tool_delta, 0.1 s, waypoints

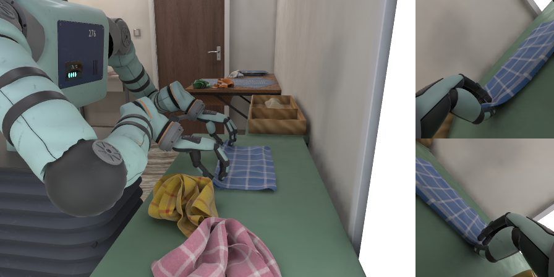R 13 277 631, 35 93 -4, 93 -36 -10, 8, tips 13 30 104, 18 50 105, 3 51 105. L 50 277 861, 35 93 -8, -91 36 20, 9, tips 13 -30 104, 17 -51 105, 3 -51 105. Base. Camera 297, 0 29 96, 100 1 0

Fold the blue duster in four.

R501497499508500501513t500492501i500505501m500505501 L500503499492500500512t500506501i500495501m500496501 B500500500
